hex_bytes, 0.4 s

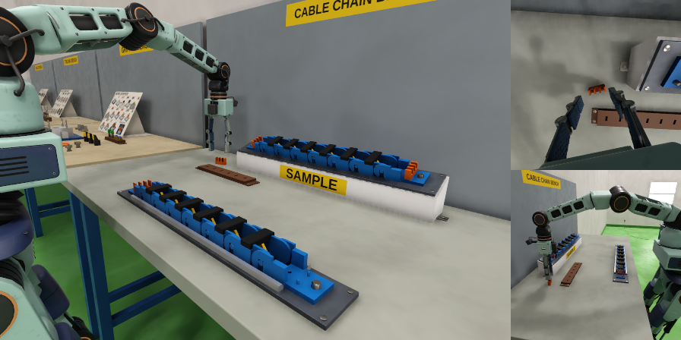R -138 210 1117, 0 100 1, 90 0 -44, 60. Base. Camera 282, 1 26 97, 100 -2 0

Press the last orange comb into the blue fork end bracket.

81A83095980180081E900800800800
